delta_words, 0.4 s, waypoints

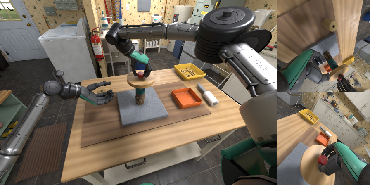R 12 299 485, 1 100 0, 98 -1 22, 34, tips 15 23 125, 21 71 126, 4 72 126, -12 69 122, -28 72 110. L -140 331 400, 86 -3 50, 4 -99 -11, 42, tips 15 -18 124, 21 -75 125, 4 -76 126, -12 -76 122, -27 -78 109. Base. Head -19 40. Camera 554, 1 67 74, 100 -1 0

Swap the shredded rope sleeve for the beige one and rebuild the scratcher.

R left 1 near 2 tipnear 1 ccw 36 close 18t501517496i500491498m500494498r500498500l501498500 L right 1t500500500i500501500m500501499r500500500l500499500 B500500500 E500500
